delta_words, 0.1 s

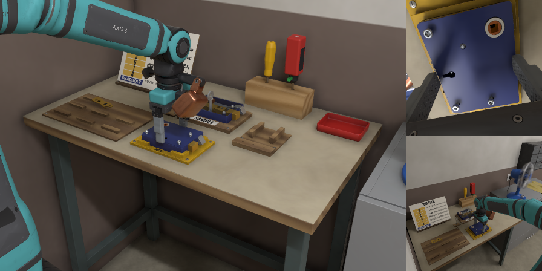R -79 544 1041, 1 100 1, 53 -1 85, 90. Camera 582, 0 47 88, 100 0 0

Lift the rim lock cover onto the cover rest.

R right 1 down 1 away 2 tipaway 0 close 2
